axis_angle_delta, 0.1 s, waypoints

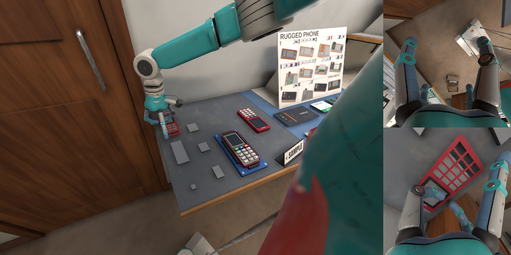R 501 -259 813, -3 2 -100, 41 91 0, 15, tips 0 -14 110, 94 0 110, 0 14 110, -94 0 110. L 452 200 1199, 0 0 -100, 0 -100 0, 126, tips 0 73 123, 73 0 123, 0 -73 123, -73 0 123. Base. Head -45 43. Camera 135 -58 1163, 52 -52 -68, -71 -71 0

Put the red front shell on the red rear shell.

right position: 0.0 -0.1 -0.6; rotation: -0.16 -0.56 -0.82 0.2; gripper: 1.5; thumb: 0.0 0.1 0.0; index: 0.0 0.0 -0.1; middle: 0.0 -0.1 0.0; ring: 0.0 0.0 -0.1
left position: 0.0 0.0 0.1; rotation: 0.49 -0.87 -0.03 0.1
base: 0.0 0.0 0.0
head: 0.3 -0.1
